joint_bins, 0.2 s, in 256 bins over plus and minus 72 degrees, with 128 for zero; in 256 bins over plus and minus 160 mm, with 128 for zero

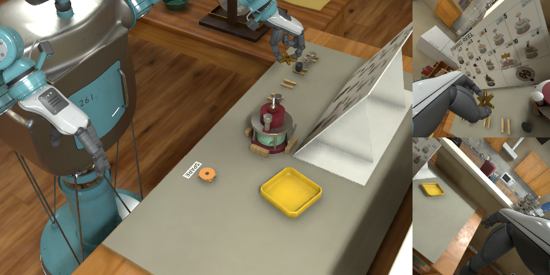R joints 140 69 -82 119 -85 98 -130, 433 -305 315, 0 0 -100, 100 0 0, 96, tips 15 -12 123, 21 106 124, 4 106 125. L joints 141 58 -117 114 74 -89 91, 528 336 184, 0 0 -100, -78 -62 0, 12, tips 16 -31 123, 16 -70 125, 6 -45 63. Torso joints 223. Base. Camera 993 -702 944, -42 60 -68, 83 55 -3

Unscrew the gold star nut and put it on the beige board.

128 128 128 128 128 128 128 255 128 128 128 128 128 128 128 128 128 128 148 127 132 122 139 101 0 128 127 128 128 128 128 128 128 128 128 128 128 128
